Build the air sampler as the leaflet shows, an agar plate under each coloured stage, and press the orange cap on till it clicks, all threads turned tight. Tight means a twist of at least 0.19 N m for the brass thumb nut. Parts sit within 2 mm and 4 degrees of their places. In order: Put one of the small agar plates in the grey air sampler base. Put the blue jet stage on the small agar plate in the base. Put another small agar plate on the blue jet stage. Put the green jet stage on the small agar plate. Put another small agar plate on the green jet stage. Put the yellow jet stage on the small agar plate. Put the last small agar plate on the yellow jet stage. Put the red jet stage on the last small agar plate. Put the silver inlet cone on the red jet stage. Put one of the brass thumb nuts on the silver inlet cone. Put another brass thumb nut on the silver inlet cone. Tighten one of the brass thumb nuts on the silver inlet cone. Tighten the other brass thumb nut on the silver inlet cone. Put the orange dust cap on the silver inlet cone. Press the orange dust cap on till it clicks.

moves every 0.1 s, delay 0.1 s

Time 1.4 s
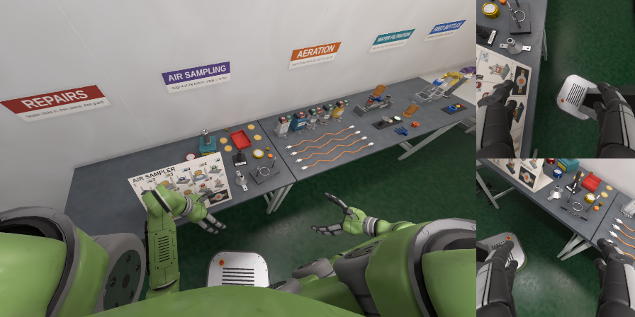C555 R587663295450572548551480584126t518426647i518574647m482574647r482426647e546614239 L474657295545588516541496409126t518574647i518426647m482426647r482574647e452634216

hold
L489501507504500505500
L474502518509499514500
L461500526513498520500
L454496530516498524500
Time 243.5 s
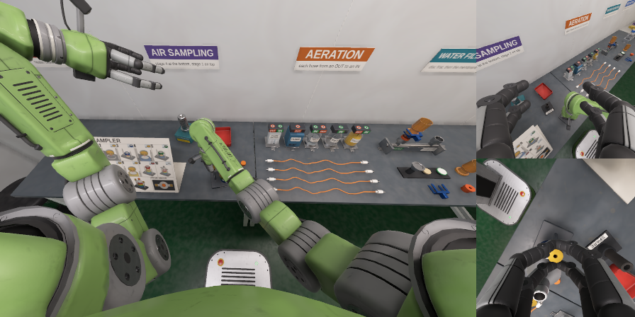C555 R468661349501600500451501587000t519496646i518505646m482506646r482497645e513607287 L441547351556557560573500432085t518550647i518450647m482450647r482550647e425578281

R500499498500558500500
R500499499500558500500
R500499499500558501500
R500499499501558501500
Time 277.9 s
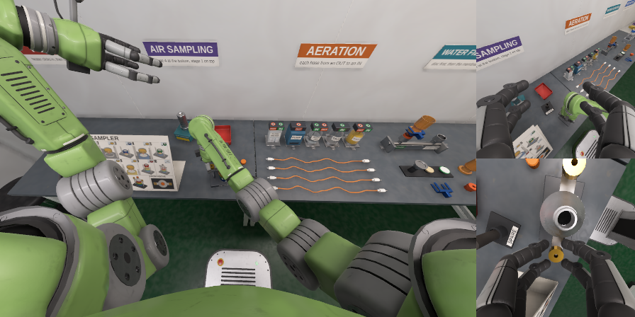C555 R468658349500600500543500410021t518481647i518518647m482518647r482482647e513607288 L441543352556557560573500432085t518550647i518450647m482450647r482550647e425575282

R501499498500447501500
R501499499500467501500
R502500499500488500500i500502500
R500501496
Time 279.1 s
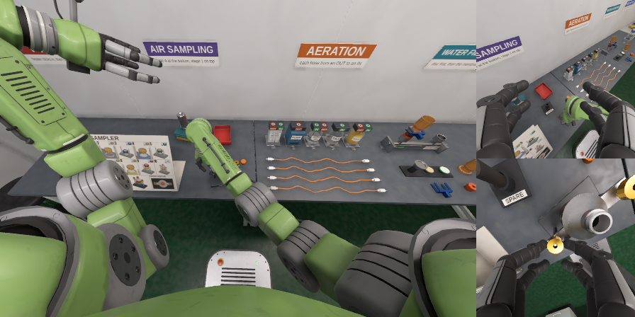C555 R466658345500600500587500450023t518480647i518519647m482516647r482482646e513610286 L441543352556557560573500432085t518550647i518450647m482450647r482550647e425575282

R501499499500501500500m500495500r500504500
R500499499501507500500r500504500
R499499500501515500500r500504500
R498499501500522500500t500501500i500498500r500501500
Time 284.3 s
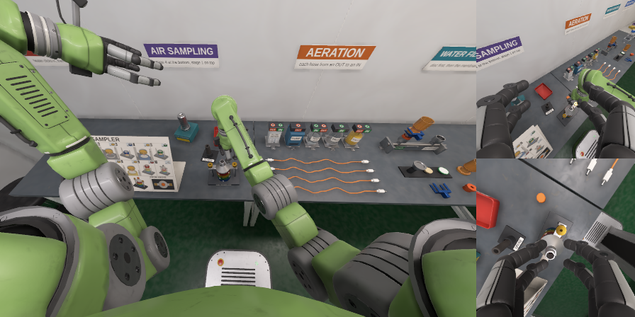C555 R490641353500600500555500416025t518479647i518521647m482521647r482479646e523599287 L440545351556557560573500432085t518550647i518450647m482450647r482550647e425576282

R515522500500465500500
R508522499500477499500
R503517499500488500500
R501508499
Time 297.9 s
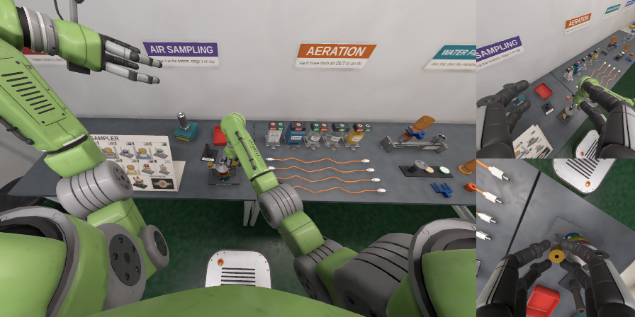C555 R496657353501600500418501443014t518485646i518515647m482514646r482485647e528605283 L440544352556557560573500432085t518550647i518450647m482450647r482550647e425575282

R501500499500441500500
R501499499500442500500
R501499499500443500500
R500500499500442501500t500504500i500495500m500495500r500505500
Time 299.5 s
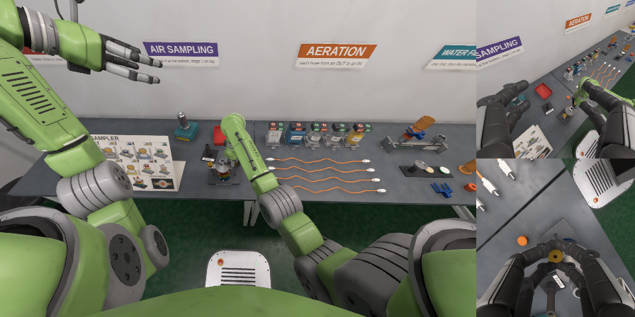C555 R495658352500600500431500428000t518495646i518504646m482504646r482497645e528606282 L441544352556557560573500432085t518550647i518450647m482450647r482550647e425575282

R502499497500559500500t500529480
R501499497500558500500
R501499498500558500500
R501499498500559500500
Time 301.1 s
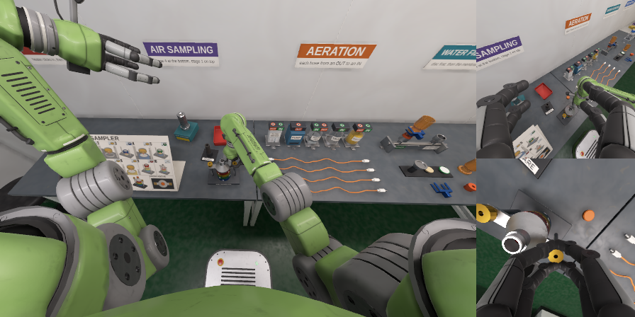C555 R495658353500600499589501546000t518495646i518504646m482507648r482499644e528590283 L440544352556557560573500432085t518550647i518450647m482450647r482550647e425575282

R502499499501558500500
R502499498500545500500t500526483i500462471m500459469r500533475
R501499498500523500500t500513492i500479486m500475484r500517489
R501499498500507500500t500497499i500501498m500498496r500495500
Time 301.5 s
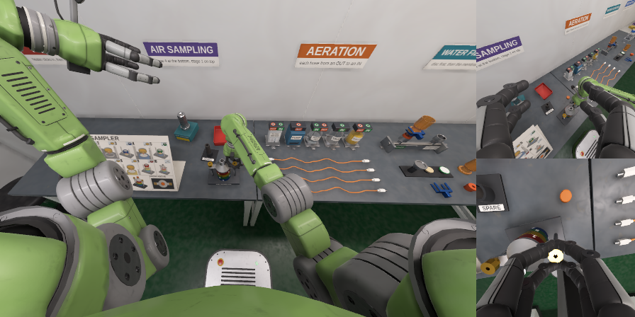C555 R495658353499600500597501476000t518495646i518504646m482507648r482499644e529590283 L441544352556557560573500432085t518550647i518450647m482450647r482550647e425575282

Rt500491500i500510500m500507498r500486502
Rt500492501i500510501r500486503
R501499499
hold
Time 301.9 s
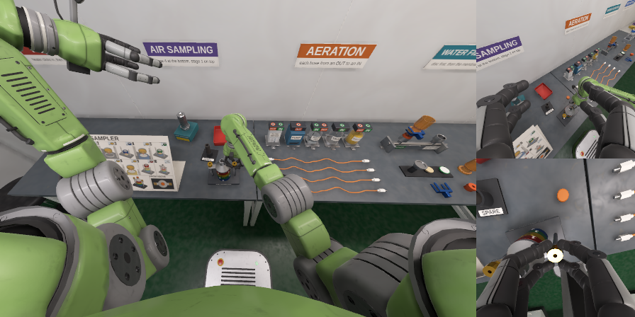C555 R495658352499600500597501474009t518487646i518512646m482513646r482488646e528590282 L440544351556557560573500432085t518550647i518450647m482450647r482550647e425575282

R501500499500487500500
R502499499500464499500
R502498499500448499500
R501499499500443500500
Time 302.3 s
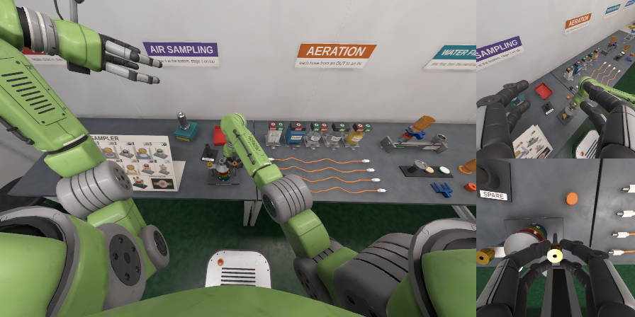C555 R495658353500600500600500508012t518486647i518514647m482515646r482486646e529591282 L440544352556557560573500432085t518550647i518450647m482450647r482550647e425575282

R501499499500441500500
R502499498500442500500
R501499499500442500500
R501500499500442500500
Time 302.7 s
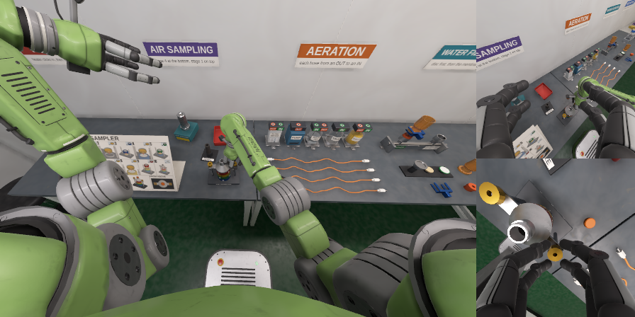C555 R496657352500600500559500581012t518486647i518514647m482515646r482486646e528594282 L440544352556557560573500432085t518550647i518450647m482450647r482550647e425575282

R501499499500442500500
R501499499500441500500
R501499499500442500500
R501500499500442500500
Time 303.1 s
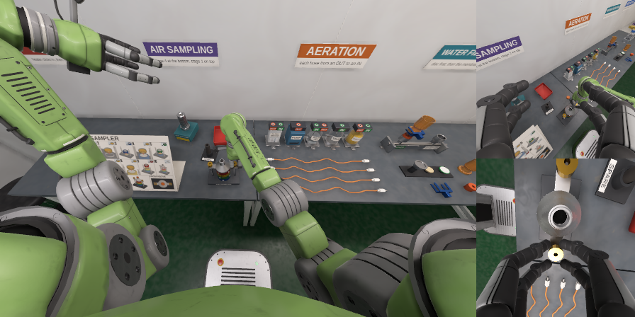C555 R495657353500600500476500597012t518486647i518514647m482515646r482486646e528597282 L440544352556557560573500432085t518550647i518450647m482450647r482550647e425575282

R501500499500442500500
R501499499500441500500
R501499499500442500500
R501499499500442500500
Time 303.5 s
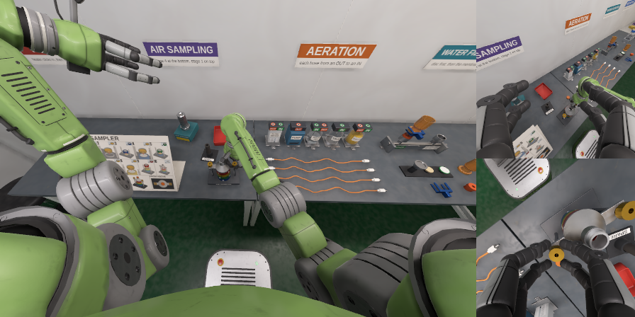C555 R496657353500600501411500545012t518486647i518514647m482515646r482486646e528601282 L440544352556557560573500432085t518550647i518450647m482450647r482550647e425575282

R501500498500442500500
R501500498500442500500
R501499499500442500500
R501499499500442500500
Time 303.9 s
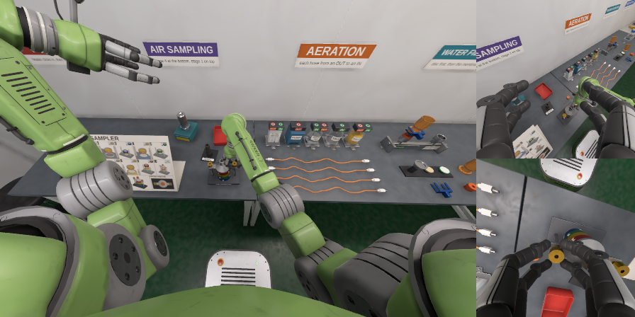C555 R496658352500600500408500461012t518486647i518514647m482514646r482486646e528605283 L440544352556557560573500432085t518550647i518450647m482450647r482550647e425575282

R500500499500442500500m500501501
R501499499500442500500
R501499499500441500500
R501499499501442500500
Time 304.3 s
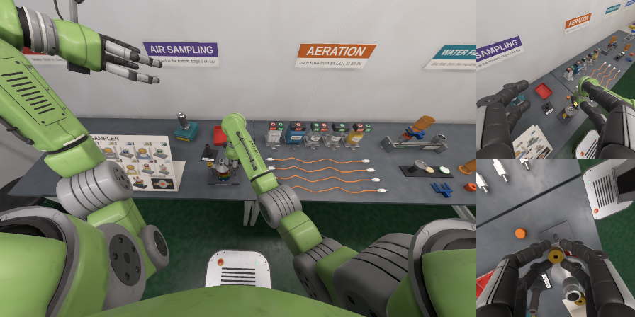C555 R496658352499600499470499405012t518486647i518514647m482515647r482486646e528608283 L440544352556557560573500432085t518550647i518450647m482450647r482550647e425575282

R500500499501442500500t500505500i500495500m500494500r500505500
R500501498500442500500
R500500499500455500500t500505500i500495500m500494500r500505500
R500499499500478500500t500505500i500495500m500494500r500505500
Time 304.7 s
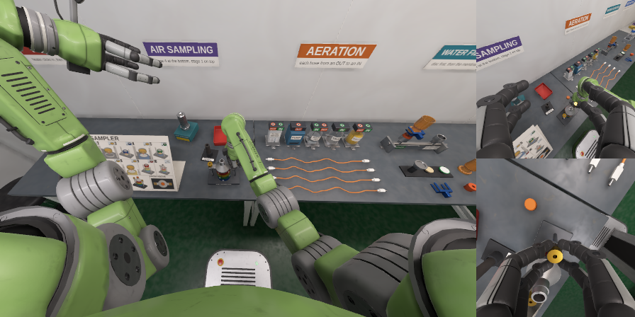C555 R495658352500600499551500414005t518490647i518510647m482511647r482489647e528611284 L440544352556557560573500432085t518550647i518450647m482450647r482550647e425575282

R501499499500507500500t500505500i500495500m500494500r500505500
R503500499500535500500t500505500i500495500r500505500
R503500499500553500500t500506497i500491496m500490495r500509496
R502499498500558500500t500517491i500475486m500474485r500524487
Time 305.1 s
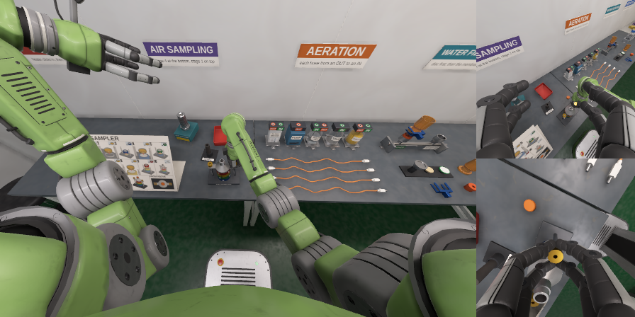C555 R495658352500600499531500405000t518494647i518507648m482507648r482493647e528611284 L440544352556557560573500432085t518550647i518450647m482450647r482550647e425575282

R502500498500559500500t500528482i500461472m500460471r500537473
R502499499500559500500t500531479i500458467m500457466r500541468
R502499499500559500500
R502499498500558499500
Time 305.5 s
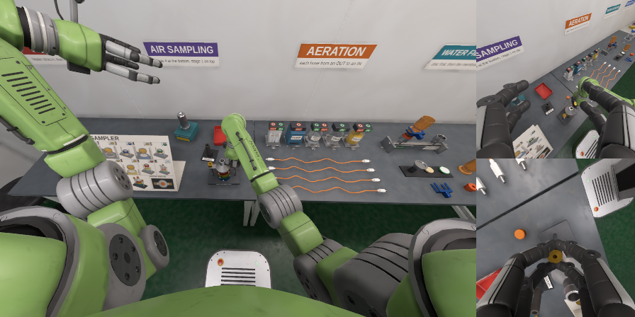C555 R495658352499600500447499415000t518496646i518505646m482504646r482497645e528607283 L441544352556557560573500432085t518550647i518450647m482450647r482550647e425575282

R502499497500558499500
R501499497500559500500
R501499497500559500500r500537470
R501499498500558500500
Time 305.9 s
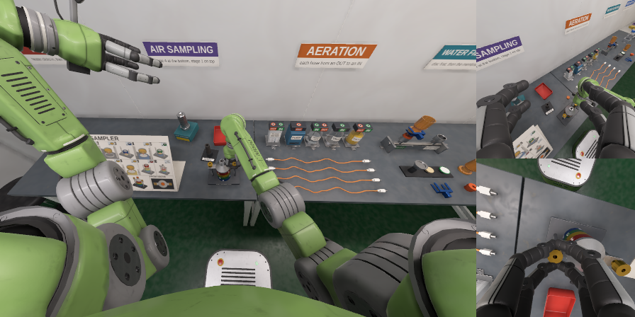C555 R495658352500600500401500485000t518496646i518505646m482504646r482498645e528603282 L441544351556557560573500432085t518550647i518450647m482450647r482550647e425575282

R501499498500558500500
R500499498500558500500
R500499498500558500500
R500499498501559500500r500537471
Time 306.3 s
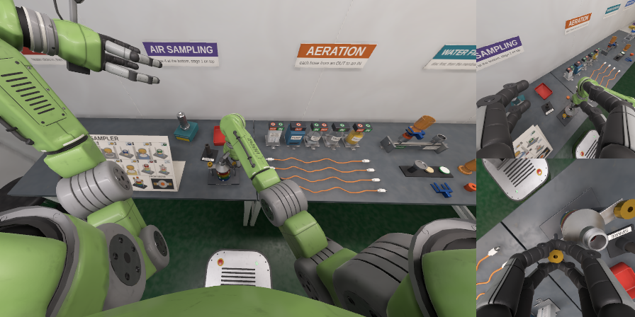C555 R495658352500600500424500565000t518496646i518505646m482505647r482498644e528598282 L440544351556557560573500432085t518550647i518450647m482450647r482550647e425575282

R500499498501559500500
R500499499500558500500m500457465
R500499500500558501500
R500499500500558501500
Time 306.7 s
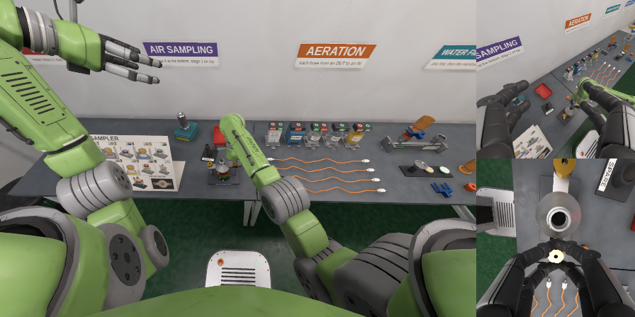C555 R495658353501600500500500600000t518496646i518505646m482505647r482499644e528593283 L440544351556557560573500432085t518550647i518450647m482450647r482550647e425575282

R500499500500559500500
R500499500500558500500
R501499500501558500500
R501499500501558500500
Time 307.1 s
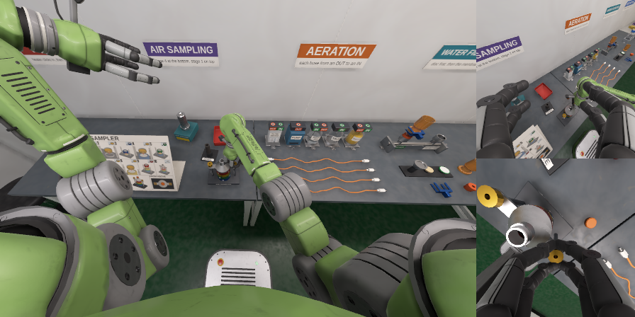C555 R495658353500600499576500565000t518496646i518505646m482506648r482499644e528590283 L440544352556557560573500432085t518550647i518450647m482450647r482550647e425575282

R501499500500559500500
R501499499500558500500
R502499498500545500500t500527482i500462472m500459468r500532476
R501499498500524500500t500513492i500479487m500476484r500516490
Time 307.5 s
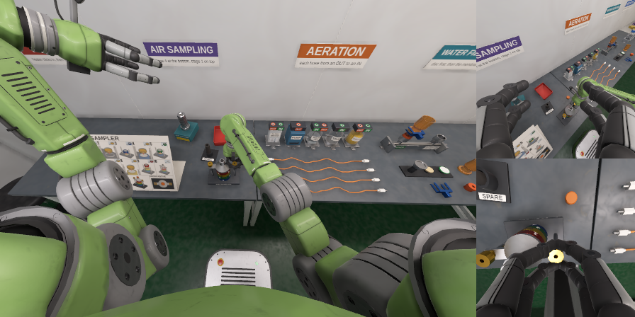C555 R495658353500600500599500486000t518496646i518505646m482507648r482499644e528590283 L440544352556557560573500432085t518550647i518450647m482450647r482550647e425575282

Rt500496499i500501498m500499496r500495501e501522499
Rt500490500i500510500m500507498r500486503
hold
Rt500494501
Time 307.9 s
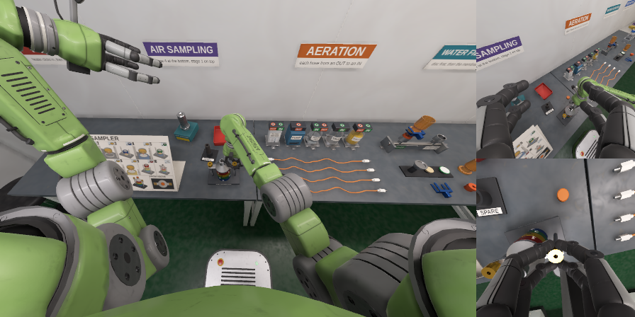C555 R495658352500600499597500474003t519489646i518509645m482510646r482492645e528590283 L440544351556557560573500432085t518550647i518450647m482450647r482550647e425575282

Ri500504501
R502499499501487500500
R502498499501464501500r500497500
R503498499500448501500
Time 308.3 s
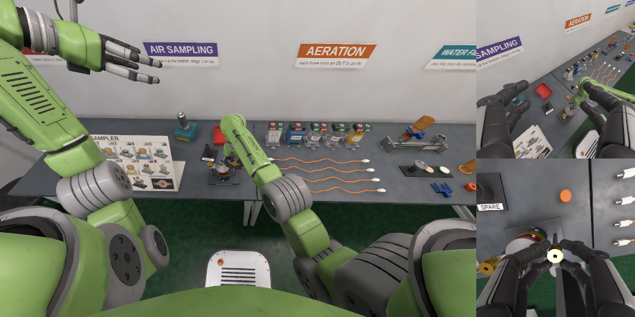C555 R495658352500600500599500489013t519485646i518515646m482514646r482486646e528590283 L440544352556557560573500432085t518550647i518450647m482450647r482550647e425575282

R502499499500443500500r500499500
R501499499500442500500r500501500
R501499498500441500500r500501500
R501499499500442500500
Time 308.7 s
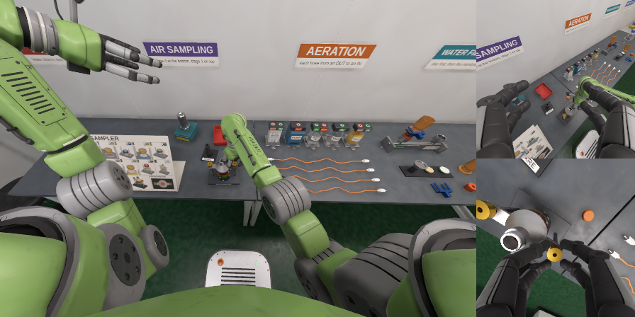C555 R495658352500600500575501567013t519485646i518515647m482514646r482485646e529593282 L440544352556557560573500432085t518550647i518450647m482450647r482550647e425575282

R501500499500442500500
R501499499500441500500
R501499499500441500500
R501499499500442500500
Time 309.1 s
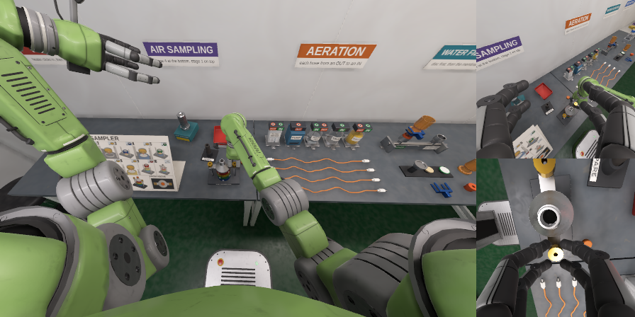C555 R496658352500600500497500600013t519485646i518515647m482514646r482486646e528597283 L440544352556557560573500432085t518550647i518450647m482450647r482550647e425575282

R501499499500443501500
R501500499500442500500
R501500499500442500500
R501499499500442500500
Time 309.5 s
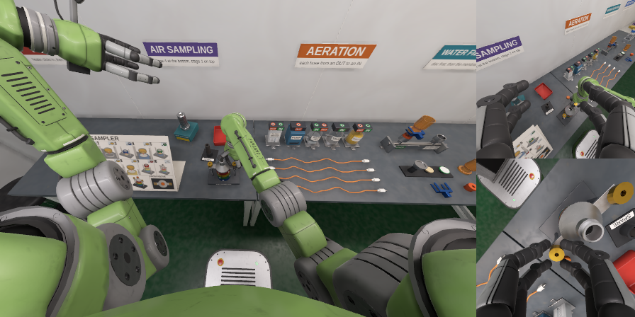C555 R496658353501600500422501563013t519485646i518515647m482514646r482486646e528600283 L440544352556557560573500432085t518550647i518450647m482450647r482550647e425575282

R501499499500442500500
R501500498500441500500
R501499498500442500500
R501499499500442500500
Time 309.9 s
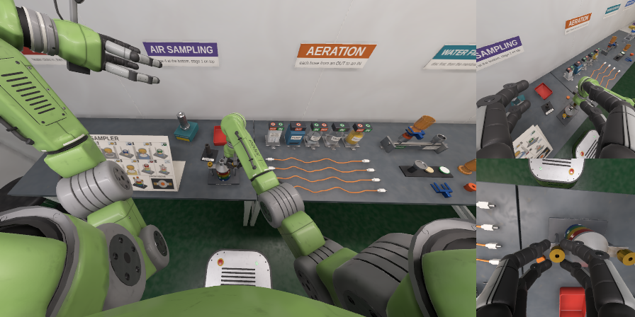C555 R496658352500600500402500481013t519485646i518515646m482514646r482486646e528604283 L440544352556557560573500432085t518550647i518450647m482450647r482550647e425575282

R501499499500442500500
R501500499500441500500
R501500499500442500500
R501499499500442500500
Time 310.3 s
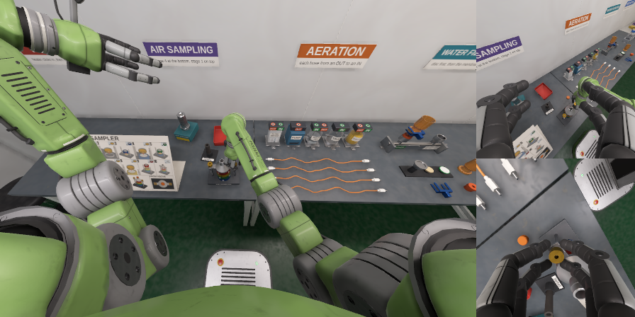C555 R496658353500600500451500413013t519485646i518515647m482514646r482486646e528607283 L440544352556557560573500432085t518550647i518450647m482450647r482550647e425575282

R501499499500442500500
R500499499500442500500t500505500i500495500m500496500r500504500
R500500498500442500500
R500501499501455500500t500505500i500495500m500496500r500504500
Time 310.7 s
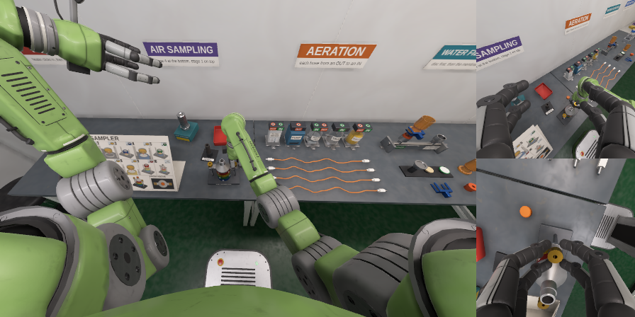C555 R496658353500600500534500406009t519488646i518513647m482513646r482487646e528611284 L440544352556557560573500432085t518550647i518450647m482450647r482550647e425575282

R500500499501477501500t500505500i500495500m500496500r500504500
R501499499500507501500t500505500i500495500m500496500r500504500
R503499499500536500500t500505500i500495500m500496500r500504500
R503500499500552500500i500496500m500495500r500505500
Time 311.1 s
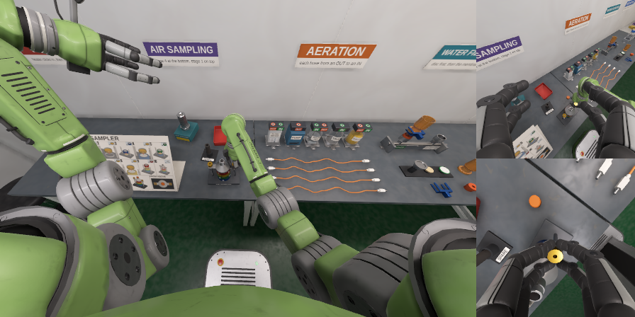C555 R495658353500600500549500413000t519493647i518508647m482508647r482492646e528612284 L440544352556557560573500432085t518550647i518450647m482450647r482550647e425575282

R502500499500557500500t500506497i500490495m500491496r500508496
R502500499500559500500t500519490i500473484m500474485r500525486
R502500498500559500500t500529481i500460470m500461471r500537472
R503499498500559500500t500531479i500458467m500459468r500539469
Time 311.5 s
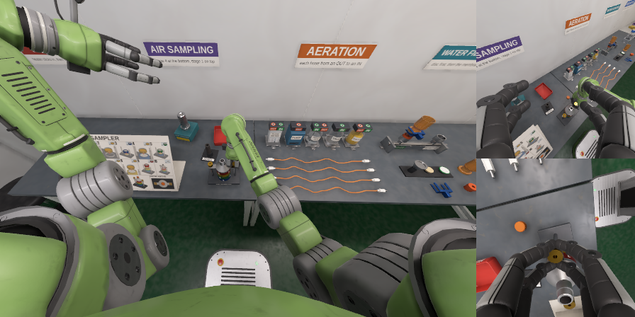C555 R496658352500600500467500406000t519495646i518506646m482506646r482496645e528609283 L441544352556557560573500432085t518550647i518450647m482450647r482550647e425575282

R503499498500558500500
R502499498500559500500r500538470
R502499497500559500500
R502499497500558500500
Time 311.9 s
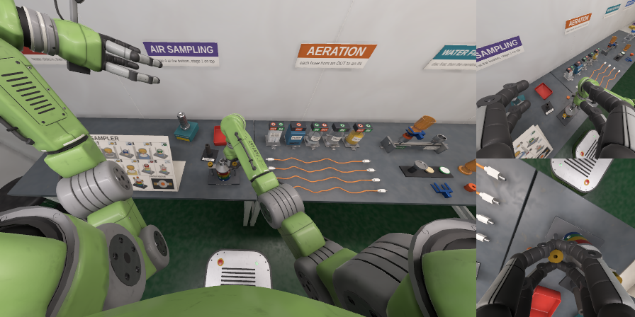C555 R495658352500600500407500464000t519496646i518505646m482506646r482496645e529604282 L441544351556557560573500432085t518550647i518450647m482450647r482550647e425575282

R501499497500559500500
R501499497499559500500
R501499498500559500500
R500499498500558500500
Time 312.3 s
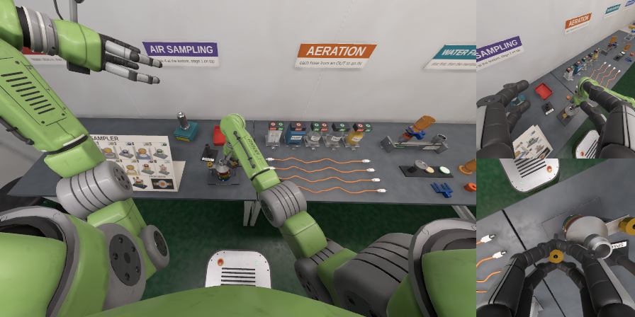C555 R495658352500600499412501547000t519496646i518505646m482506646r482497645e528600282 L441544351556557560573500432085t518550647i518450647m482450647r482550647e425575282

R500499498500559500500r500536471
R500499499500558500500r500535472
R500499499500558500500
R500499500501558500500
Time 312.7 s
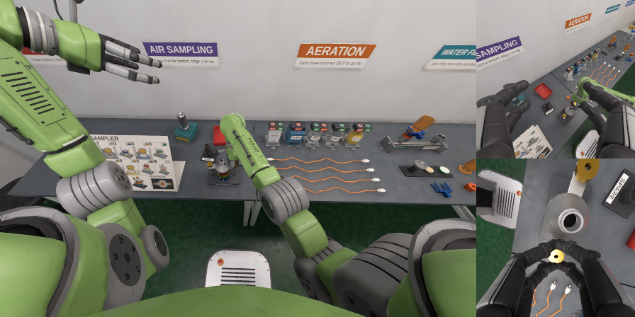C555 R495658352500600499479501598000t519498645i518504646m482505646r482498644e528595283 L440544351556557560573500432085t518550647i518450647m482450647r482550647e425575282

R500499500501558500500
R501499500500559501500
R501499500500559501500
R501499500500558500500
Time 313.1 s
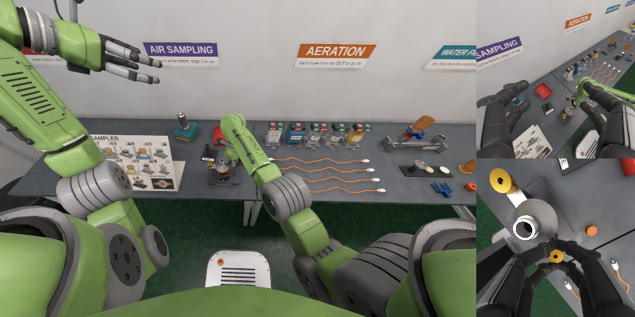C555 R495658353499600499561501579000t519497646i518505646m482505646r482499643e528590283 L440544352556557560573500432085t518550647i518450647m482450647r482550647e425575282

R501499500500558500500
R501499499501558500500r500535473
R501499498501558500500
R500499498500546500500t499526483i500461471m500462471r500531477
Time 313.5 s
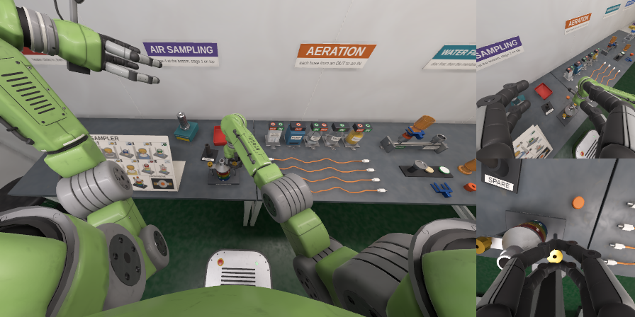C555 R495658353499600500600500505000t519497646i518506646m482507647r482499643e528590283 L440544352556557560573500432085t518550647i518450647m482450647r482550647e425575282

R500499499500523500500t499511492i500479486m500477485r500516490
R501499499t499494500i500501498m500499497r500495501
Rt499489501i500509500m500507499r500487503
Rt500489502m500506500e499522502
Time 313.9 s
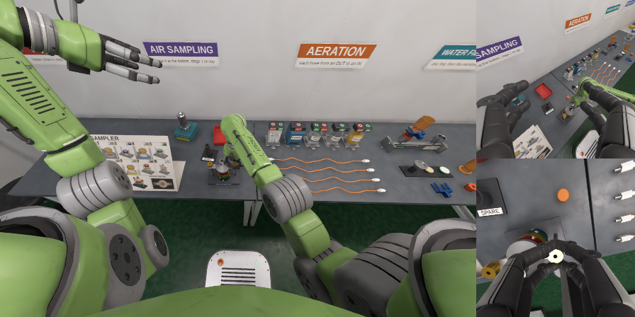C555 R495658352500600500597500474000t519496644i518503644m482509646r482497643e529590282 L440544352556557560573500432085t518550647i518450647m482450647r482550647e425575282

Rt500491502i500512503r500490503
Rt500497501i500506502
R501499499500487500500i500502500
R502498499499464500500
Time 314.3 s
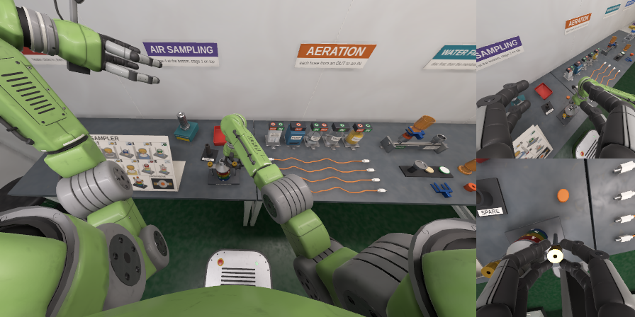C555 R495658353500600500597501477014t518485647i518515647m482514647r482486647e528590282 L440544352556557560573500432085t518550647i518450647m482450647r482550647e425575282

R502498498499448499500
R501499498500443500500
R501500499500442500500
R502499499500442500500
